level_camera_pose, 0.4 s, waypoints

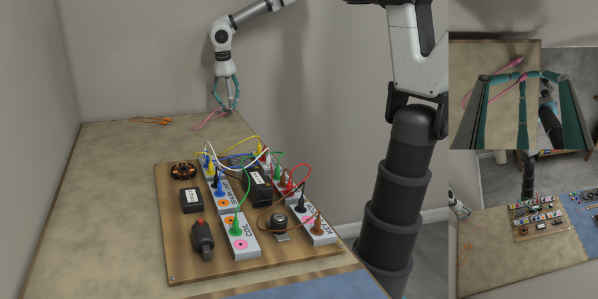R 20 449 1267, 11 99 10, 95 -8 -30, 15, tips 0 -13 200, 15 8 198, -10 4 199. Base. Camera 474, 0 44 90, 100 0 0
R505612567511599510595492470015t500500500i500500500m500500500 B500500500

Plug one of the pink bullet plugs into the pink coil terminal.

R505611567512599510595492470010t500503499m503498499
